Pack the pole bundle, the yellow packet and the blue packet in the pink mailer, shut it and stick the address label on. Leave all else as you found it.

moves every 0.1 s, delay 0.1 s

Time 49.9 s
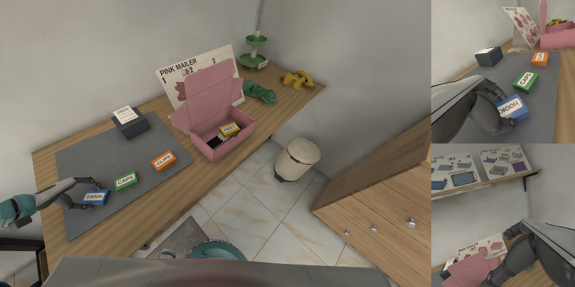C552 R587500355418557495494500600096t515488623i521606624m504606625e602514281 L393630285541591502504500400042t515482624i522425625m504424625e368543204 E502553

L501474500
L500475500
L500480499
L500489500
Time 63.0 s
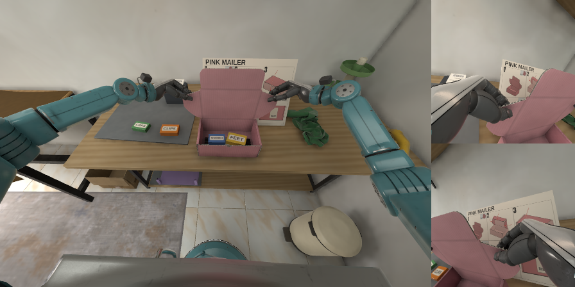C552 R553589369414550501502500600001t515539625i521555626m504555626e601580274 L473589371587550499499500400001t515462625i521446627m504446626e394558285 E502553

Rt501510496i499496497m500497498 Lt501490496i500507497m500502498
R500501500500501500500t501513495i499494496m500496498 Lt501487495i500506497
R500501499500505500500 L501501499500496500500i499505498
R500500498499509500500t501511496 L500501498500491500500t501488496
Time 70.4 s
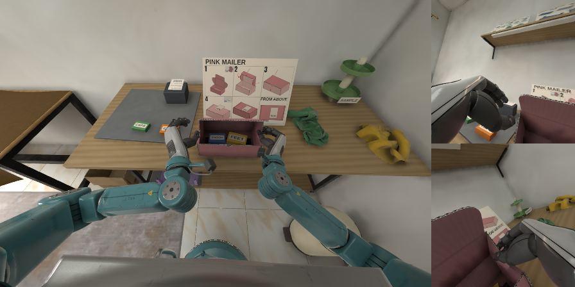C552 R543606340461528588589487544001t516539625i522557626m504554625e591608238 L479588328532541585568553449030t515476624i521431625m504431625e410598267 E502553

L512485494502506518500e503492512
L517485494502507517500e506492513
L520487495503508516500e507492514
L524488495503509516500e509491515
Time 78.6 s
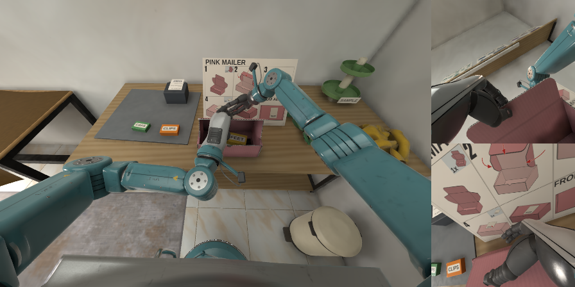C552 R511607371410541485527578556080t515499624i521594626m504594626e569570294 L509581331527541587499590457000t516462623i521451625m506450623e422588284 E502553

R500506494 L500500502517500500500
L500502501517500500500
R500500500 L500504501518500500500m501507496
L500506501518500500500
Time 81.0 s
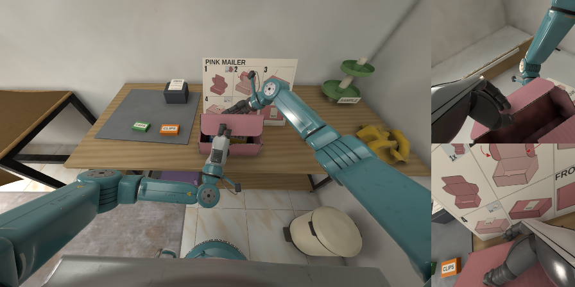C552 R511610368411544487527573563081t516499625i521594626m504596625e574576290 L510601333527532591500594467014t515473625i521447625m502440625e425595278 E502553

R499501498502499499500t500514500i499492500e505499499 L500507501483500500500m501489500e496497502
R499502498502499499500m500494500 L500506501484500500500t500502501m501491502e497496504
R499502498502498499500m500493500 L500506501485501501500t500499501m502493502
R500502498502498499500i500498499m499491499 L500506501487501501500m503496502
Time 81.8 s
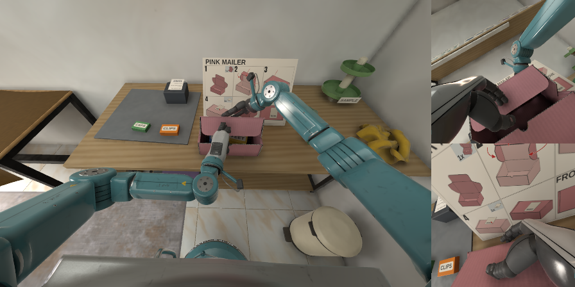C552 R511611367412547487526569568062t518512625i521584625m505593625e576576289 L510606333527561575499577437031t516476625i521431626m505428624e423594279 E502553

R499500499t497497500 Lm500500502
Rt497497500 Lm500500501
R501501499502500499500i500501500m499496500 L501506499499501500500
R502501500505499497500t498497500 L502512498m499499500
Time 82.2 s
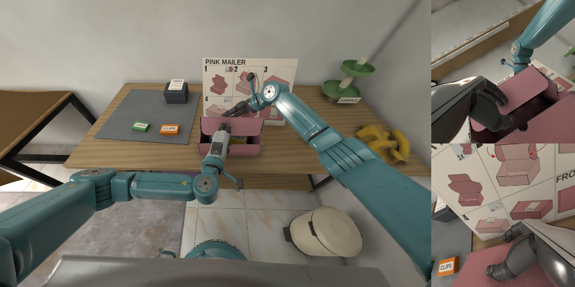C552 R511611367412547487527569568065t517510625i521587625m505593625e576576289 L510606333527561574500577437030t516476625i521431626m505430626e423594279 E502553

R502502499508498496500 L501515497499501500500m499499500
R501503497509497495500i500501500 L501515496
R500504495510496495500t496499500i501500500m500498500 L500512496
R500504495510496495500 L500508497m499500500
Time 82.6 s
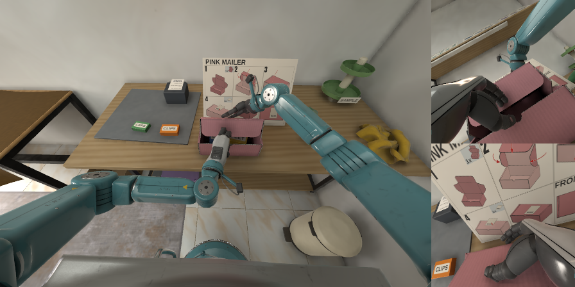C552 R511611367415552490528560575065t519508625i521588625m504590625e578578288 L510612331527562574499577436030t516476625i521431626m505430626e423595277 E502553

R499505495510497495500 L500504498
R499506495510497495500 L500502497
R499507495508497496500i499500500 Lm500497501
R498507495507498497500t494492500i499506500m500505500 L500499498m500496501
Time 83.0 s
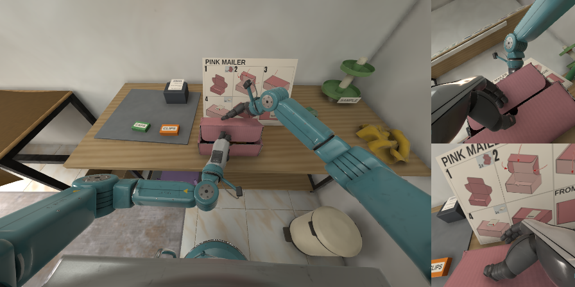C552 R511612366419558495528546584065t521508625i522587625m504589625e581580285 L510614330528562574499577436028t516475625i521431626m504433625e423597276 E502553

R499507496506499497500t494499500i499500500m500499500 L498496494m500495501e497498501
R499506496506499498500t494492500i500505500m500505500 L495493489e495498500
R500507496509500499500t492493499 L493490485m500494502e493499498
R500509495513500499500t491492499 L493490481m501500500e492501496
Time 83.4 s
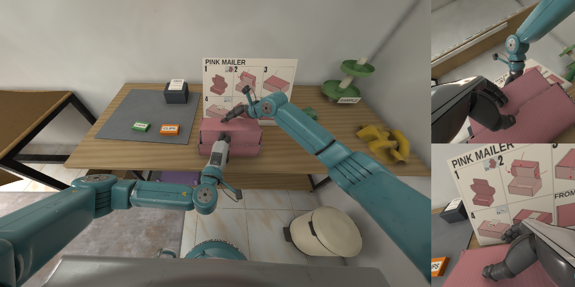C552 R511613365421561499528538588070t522505625i521590626m504590625e583582283 L509613327528562574499577436030t516476625i521431626m504430625e422596276 E502553

R500509494514500498500t490496499 L494490481m500502500e494502496
R500508495513500499500t490498499 L494491483
R500507496512499499500t490500499 L496494490
R500507496511499499500t490501499
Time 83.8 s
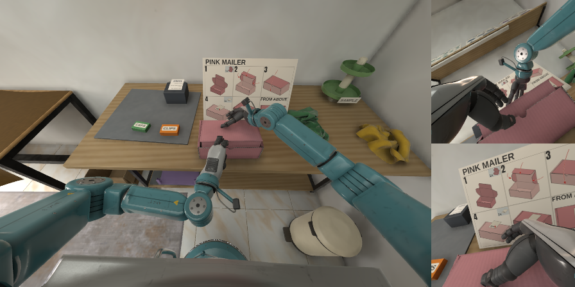C552 R511615364421560510528521593082t518497624i521594626m504594625e586588278 L507608319528562573499577436030t516475625i521431626m504430626e419597274 E502553

R501506497508500499500
R501505498506500499500t491501500
hold
Rt493502500
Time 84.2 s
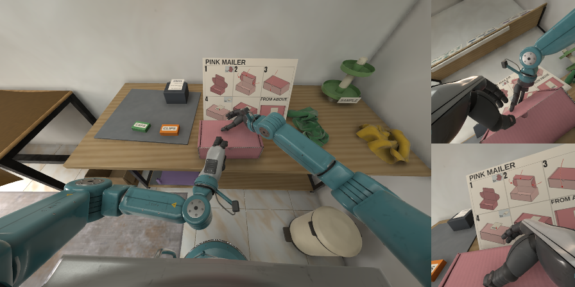C552 R511616363421559517528510595082t514497624i521594626m504594625e587591274 L506608318528562573499577436029t516475625i521431626m504430626e419597274 E502553

L500500500
hold
R501503500t494502500 Lt499498500i500503500m500503500
R501494500t494503500 L491495507497499501500t500495499i500504499m500503499
R503482500502499499500t496502500i500499500m500499500 L479489515493497502500t500498500i500502500
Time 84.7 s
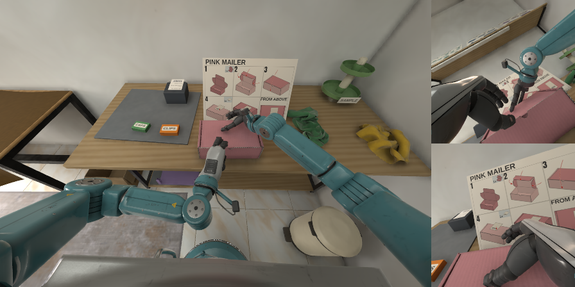C552 R511616363421559517528510596081t514498624i521594626m504594625e587591274 L506608318527563573499576435027t515474625i521432626m504432626e419597274 E502553

R510477498506495497500t502504500i500496500m500495500 L467483523489496503500t500499500m500501500e475479510
R518480496509490495500t505503500 L461480527486495503500e471473512
R523488495511488494500t504503500i500496500m500495500 L458478528485494504500e470470510
R524492494512487494500t502504500i500496500m500495500 L457479527485494504500e471469508
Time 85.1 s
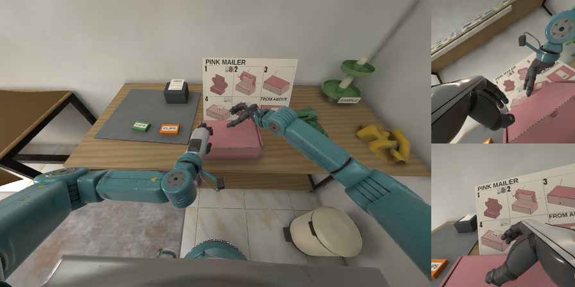C552 R516607362423562515519499598072t514503624i521590626m504590625e593587274 L491601328520575563500564423024t515473624i521433626m504433626e409589277 E502553

R524495493512486494500t501504500i500496500m500495500 L454481524484494504500e470468505
R524495494511486494500t500504500i500496500m500495500 L452483520483494504500e470468501
R524495495511487494500t500504500i500496500m500495500 L450486513483494504500e470469496
R524495494511487494500t500504500i500496500m500495500 L449489507483494505500e471471492
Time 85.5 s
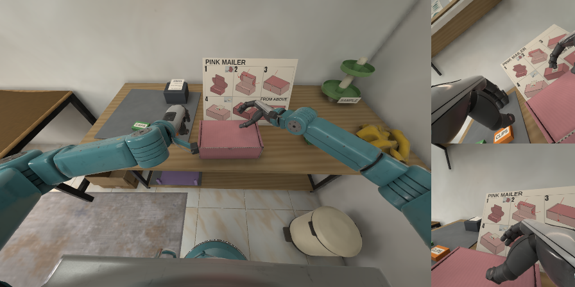C552 R527605359426566511498481598062t515507624i521585626m504584625e605578272 L470593337511589544505544410024t515473624i521433626m504434626e396576279 E502553

R525496494511487494500t500504500i500496500m500495500 L448493502482493505500e473473489
R524495495512487494500t500504500i500495500m500495500 L447495499482493505500
R523495493512486494500t500504500i500495500m500495500 L447498495483494504500
R523495493512486494500t500504500i500495500m500495500 L447500491483494504500
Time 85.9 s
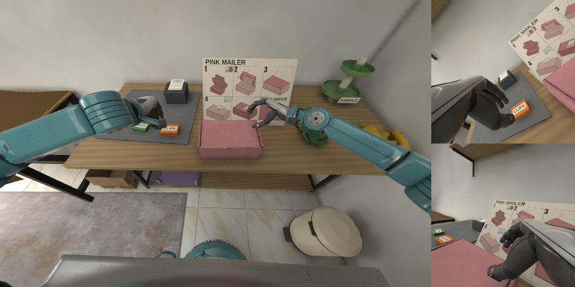C552 R537604356430571510478465591052t515512624i521580626m504577625e612572269 L447591336501598520511520403024t515473624i521433626m504434626e384564274 E502553

R523495493512486494500t500504500i500495500m500495500 L448501488483494505500
R523496494512486493500t500504500i500495500m500495500 L448503487483494505500
R524496494512487493500t500504500i500494500m500495500 L448504486484493504500
R523495494511487494500t500505500i500494500m500495500 L449504485484493504500
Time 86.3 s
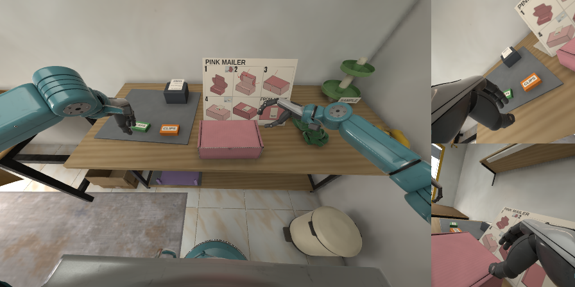C552 R548601354435576509456453577041t515516624i521573626m504571625e613576265 L424591330495600495520496402024t515473624i521433626m504434626e375556264 E502553

R523496493511487494500t500505500i500494500m500495500 L449504485483494505500
R523496494512486493500t500505500i500494500m500495500 L448504486483494505500
R524496494512486493500t500505500i500494500m500495500e502493503 L448504486484494504500
R524495494511487494500t500505500i500494500m500495500 L448504486484494504500
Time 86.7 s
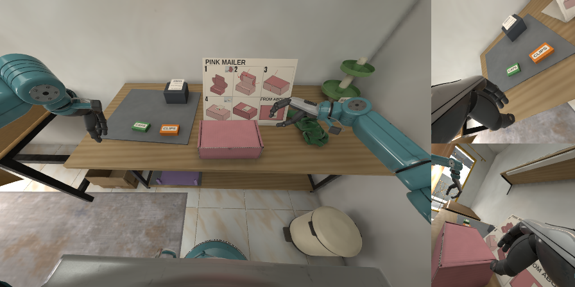C552 R558600351441580511438446557028t515522625i521566626m504565626e613576264 L402593322491595470530474408024t515473624i521433626m504434626e370551256 E502553

R524495494511487494500t500505500i500494500m500494500 L448504485484494505500
R523495494511487493500t500505500i500494500m500494500 L449505485484494505500
R521496494510488493500t500506500i500494500m500494500 L448505485484494504500
R519497494509489494500t500506500i500494500m500494500 L448505485484494504500e500497501
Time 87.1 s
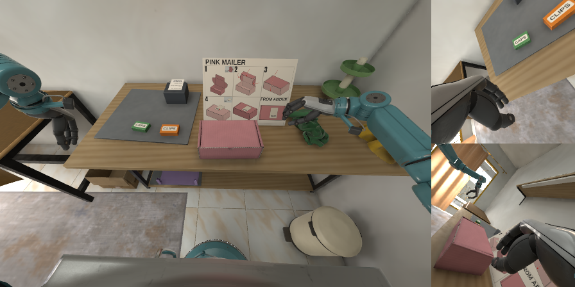C552 R569598348446583514424445535015t515528625i521558626m504558626e614573266 L379595315489584448540455420024t515473624i521433626m504434626e369549252 E502553

R513498496506493497500t500506500i500493500m500494500 L448505485484494505500e501498504
R505499499502497499500t500506500 L448505486484495505500e503501508
Rt500506500 L452505487485495505500
Rt500506499 L457504488487496505500
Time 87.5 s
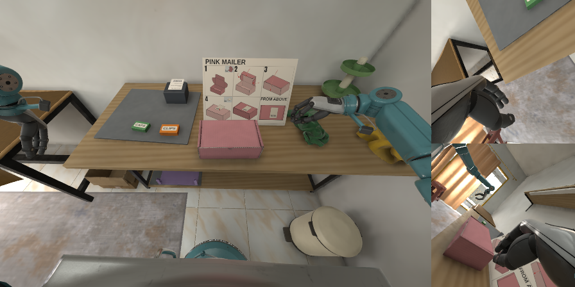C552 R573597347448584515420445524001t515535625i521552626m504551626e614571267 L357596307491569428549440437024t515473624i521433626m504434626e369548254 E502553

Rt500506500 L473503492491498503500
Rt500505500 L490501498
Rt500502499i500498499m500498499 L499500501500500501500
Rt501510496i499493497m500496498
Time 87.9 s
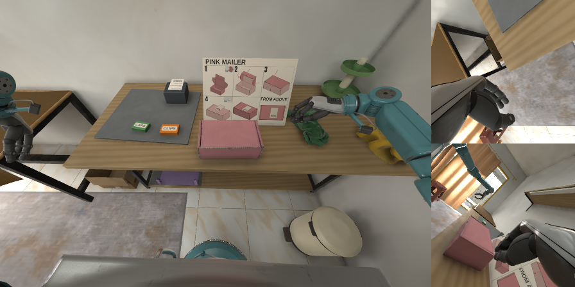C552 R573597347448584515419446524000t515540625i521551626m504551626e614571267 L347596304492560421553435445024t515473624i521433626m504434626e371550258 E502553

Rt501508497i500494498m500497499
Rt501504499i500499500m500499500 B501501498
Rt501504499m500501500 B504503491
Rt501503499 B510507481
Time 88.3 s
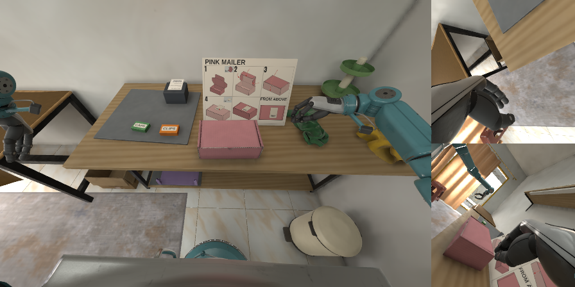C552 R573597347448584515420446524000t515540624i521550625m504549625e614571268 L347596304491561421553436445024t515473624i521433626m504434626e371550257 E502553

B516511470
B522514460
B526517450
B531519442
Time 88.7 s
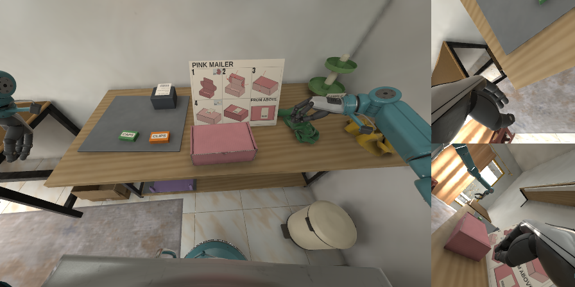C552 R573597347448584515420446524000t515540624i521550626m504550625e614571268 L347596304491561421553436445024t515473624i521433626m504434626e371550254 E502553

Rm500499500 B534521435
B537522430
B539523426
B541524424
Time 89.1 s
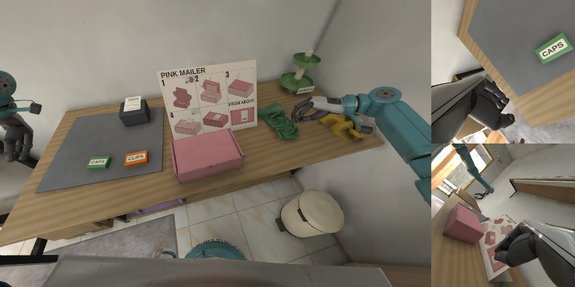C552 R573597347448584515420446524000t515540624i521550626m504549625e614571269 L347596304491561421553436445024t515473624i521433626m504434626e371550252 E502553

B541525424
B540524425
B538523428
Ri500499499 B535521433
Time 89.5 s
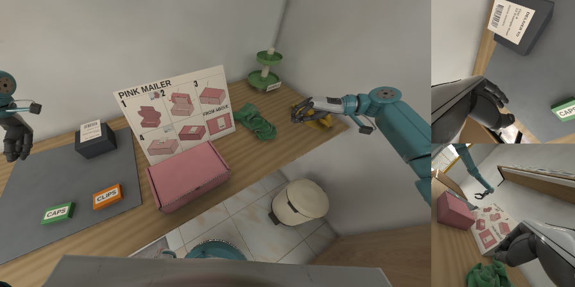C552 R573597347448584515420446524000t515540624i521550626m504549625e614571268 L347597304492561421553435445024t515473624i521433626m504434626e371550252 E502553

B532520439
B528518447
B523515456
B518511465
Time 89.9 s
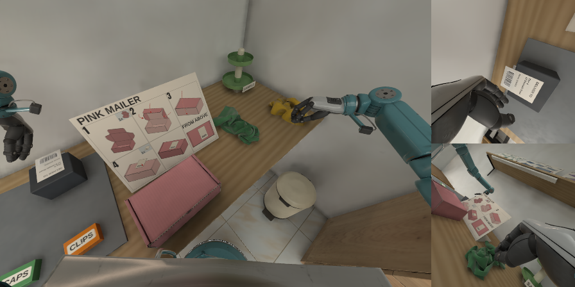C553 R573597347448584515420446524000t514539624i521548625m504549625e614571268 L347597304491561421553435445024t515473624i521433626m504434626e371550254 E502553

B513508475
B507505487
hold
Rt500503499i501501500
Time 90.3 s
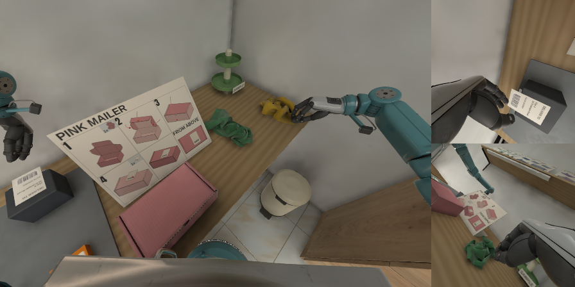C553 R573597347448584515420446524000t514539624i521548625m504549625e614571267 L347597304491560421553436445024t515473624i521433626m504434626e371549257 E502553

hold
hold
hold
hold
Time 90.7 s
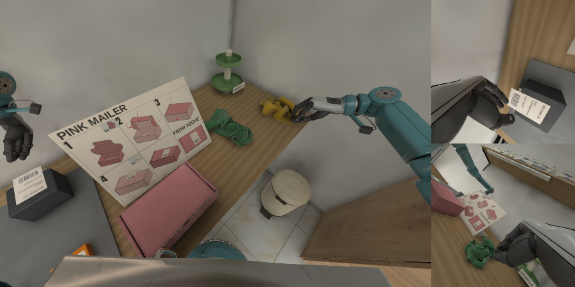C552 R573597347448584515420446524000t514539624i522548625m504549625e614571267 L347596304491561421553436445024t515473624i521433626m504434626e371550257 E502553

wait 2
E502500
E519501
E548502
E582504
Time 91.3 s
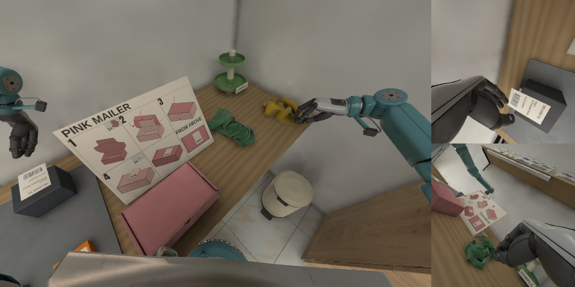C553 R578597344449584517421446527000t514539624i522548625m504549625e616571262 L351596310488561421551436443024t515473624i521433626m504434626e372549263 E504553

E606505
E612506
Ri500502500 E599505
E569503
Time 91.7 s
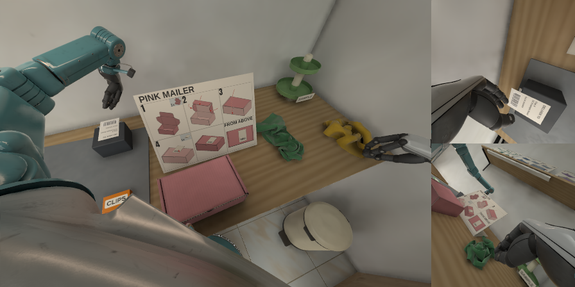C554 R620596299461584538440446559000t514539624i522548625m504549625e619571210 L400596366456561434521436426024t515473624i521433626m504434626e399549314 E530554

hold
hold
hold
hold
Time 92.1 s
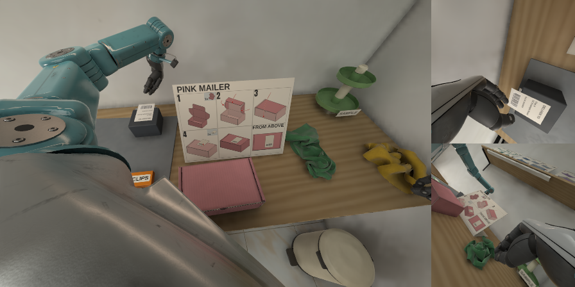C554 R631596277468584544451446568000t514539624i521548625m504549625e614570189 L426596382445561443508436424024t515473624i521433626m504434626e416549331 E540554

Rt500503498
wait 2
L495505504
L488514510500499500500
L484523515500498500500
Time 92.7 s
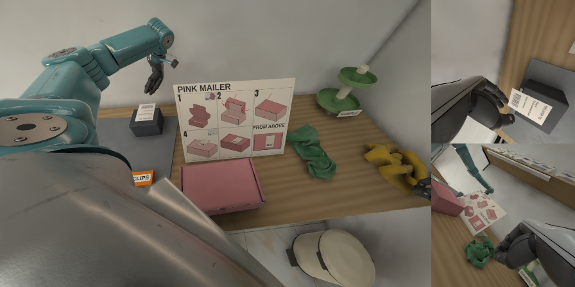C554 R631596277468584544451446569000t514539623i521548625m504549625e614570189 L425597383445561443508436424024t515473624i521433626m504434626e417549331 E540554

L482529516
L485530512501499500500
L490529506
L495524499
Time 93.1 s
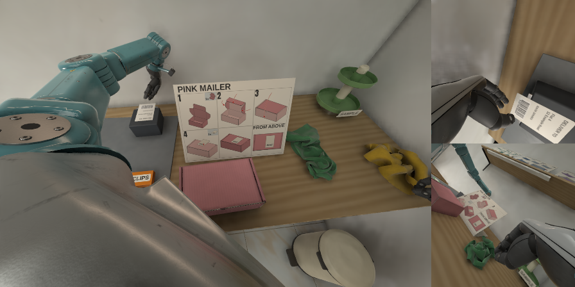C554 R631596277468584544451446569000t514539623i521548625m504549625e614570189 L419609389446561441510436424024t515473624i521433626m504434626e421553333 E540554

L498518492
L498510488500500500500
L499504486i500502500m500501500
L500499489t500495500i500507500m500506500
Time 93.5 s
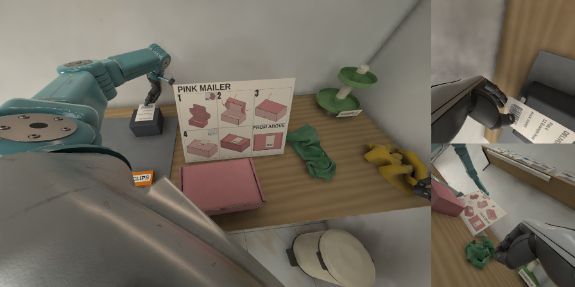C554 R631596277468584544451446569000t514539623i521548625m504549625e614570189 L417616385446560442510436424024t515473624i521434626m504434626e419555331 E540554

L500496495
L500496499t500495500i500507500m500506500
Lt500495500i500507500m500506500
Lt500495500i500507500m500506500
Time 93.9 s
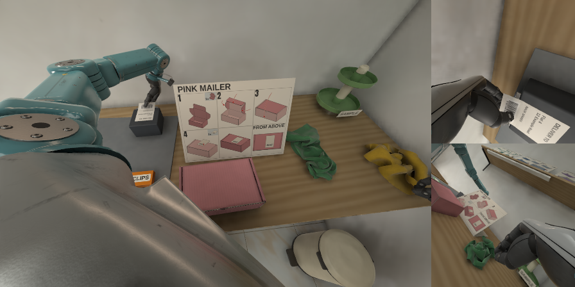C554 R631596277468584544451446569000t514539623i521548625m504549625e614570189 L417615383446561442510436424011t516468624i521441626m504440626e415554330 E540554

Lt500495500i500507499m500506499
Lt500495500m500506499
Lt500492497i500507497m500503498
Lt502478490i499514493m501506496
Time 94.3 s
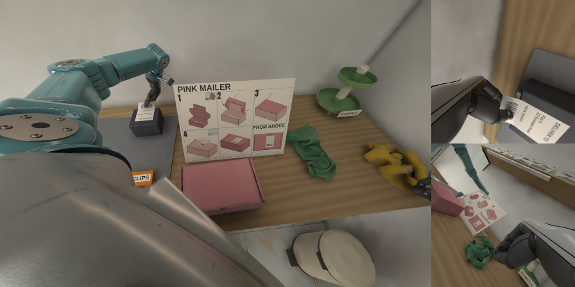C554 R631596277468584544451446569000t514539623i521548625m504549625e614570189 L418615383446561442510436424001t515464625i521449625m504446626e415554330 E540554

L500496500t504467482i498520489m501510493
L500490499t505466482m501511494
L500485498t505469484i498520489
Ri500501500 L501482497t506471485i497522487m500512494
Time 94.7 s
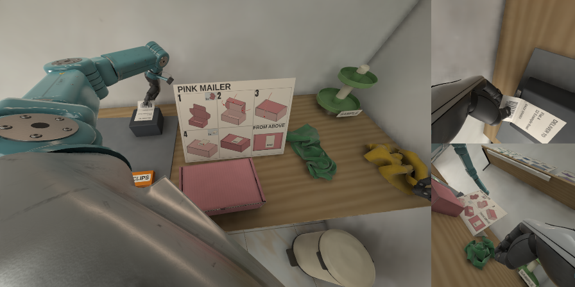C554 R631596277468584544451446569000t514539623i521548625m504549625e614570189 L417612382446561442510436424000t514458622i521451624m505446624e415553329 E540554

L501481495t506472485
L500480494
Rt501504499 L501479493t506474487i498520489m502509495
L501478492501500501500t505481492i498516492m502506497
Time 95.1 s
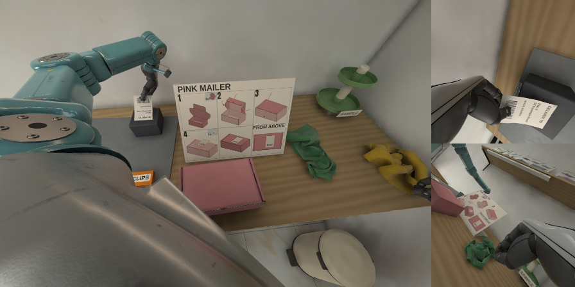C554 R631596277468584544451446569000t514539623i521548625m504549625e614570189 L418604380446561442510436424000t514459622i521451624m502448624e412550328 E540554

L501475491504500501500
L501470491507500501500
L501470492507500501500
Rt501503499 L500473494507500501500t506477489i498519490m501507496
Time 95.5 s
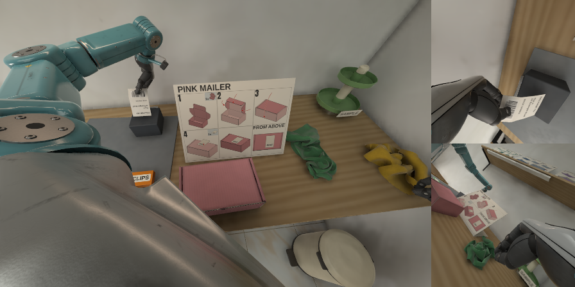C554 R631596277468584544451446569000t514539624i521548625m504549625e614570189 L418592377445564447510442419000t514459623i521451624m504447624e406546325 E540554

Ri501502500 L500482496505499500500t506478490i498518491m501507497
L500492498502499500500t505480491i498517491m500506497
Lm500506497
Ri500502500
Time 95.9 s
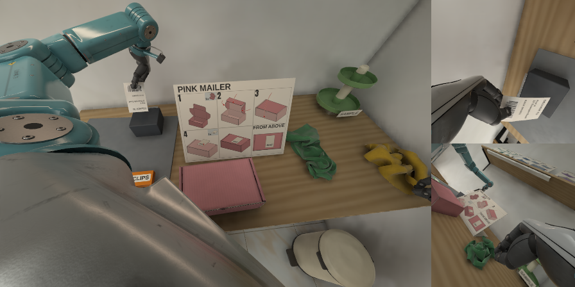C554 R631596277468584544451446569000t514538623i522548625m504549625e614570189 L418586375445567450511447416000t515460623i522451624m504447625e403543323 E540554

hold
B498499504
B494498512
B488497524
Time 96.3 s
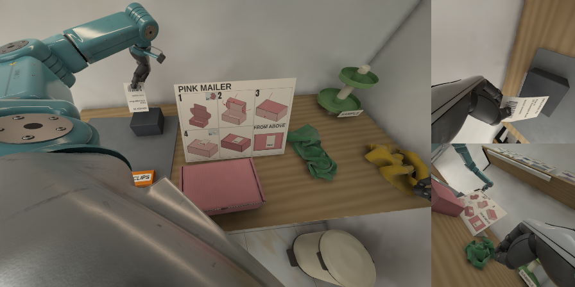C554 R631596277468584544452446569000t514538624i521548625m504549625e614570188 L418586375445567450511447416000t515460623i522451624m504447625e404543323 E540554

B481496536
Lt506480491 B476494546
B471492555
B468490563
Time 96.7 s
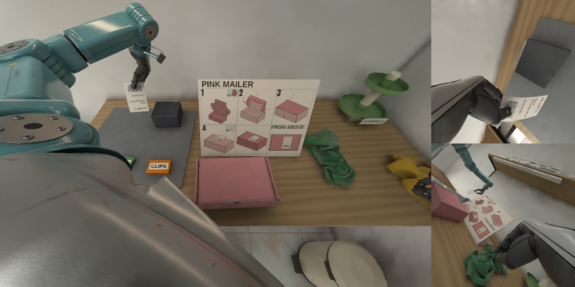C554 R631596277468584544451446569000t514538624i521548625m504549625e614570187 L418586375445567450511447416000t515460623i522451624m504447625e407543326 E540554

B465489568
B463489572
B462489575
Ri500502500 B462488575
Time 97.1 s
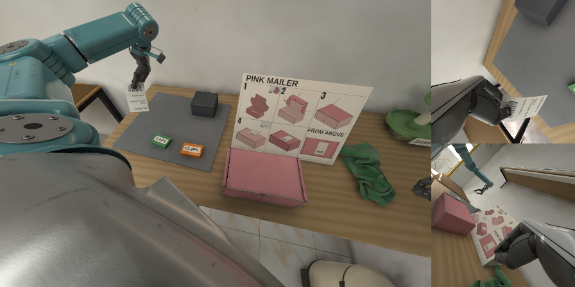C554 R631596277468584544451446569000t514538624i521548625m504549625e614570187 L418586375445567450511447416000t515460623i522451624m504447625e408543327 E540554

B463488573
B465489570
Ri501502500 B468491564
Rt500503499i501503500 B471492557
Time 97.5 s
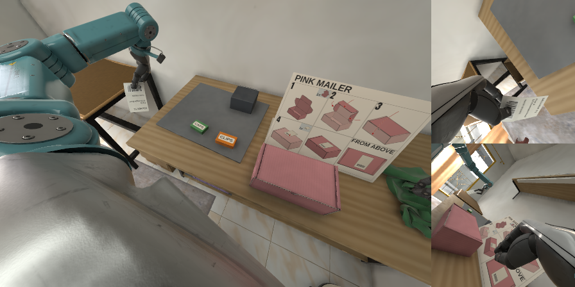C554 R631596277468584544451446568000t514538624i521548625m504549625e614570187 L418586376445567450511447416000t515460623i522451624m504447625e407543326 E540554

B475493548
B481495538
B487496527
Ri500502500 Lt507480492i497518491 B492498515
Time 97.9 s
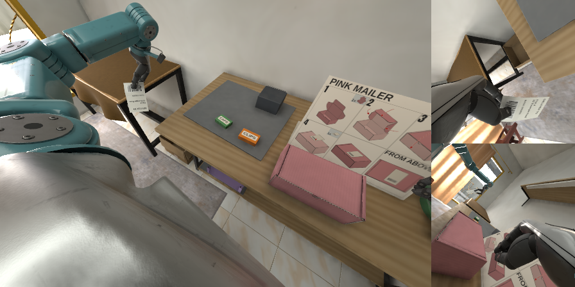C554 R631596277468584544451446568000t514539623i522548625m504549625e614570188 L418586376445567450511447416000t515460623i522451624m504447625e405543325 E540554

hold
hold
hold
hold
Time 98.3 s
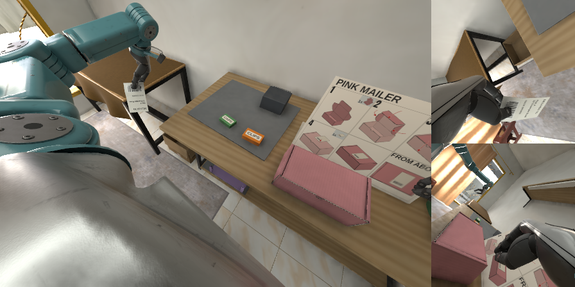C554 R631596277468584544451446569000t514538623i521548625m504549625e614570189 L418586375445567450511447416000t515460623i522452625m504447625e403543323 E540554

hold
hold
hold
L513499493500506502500
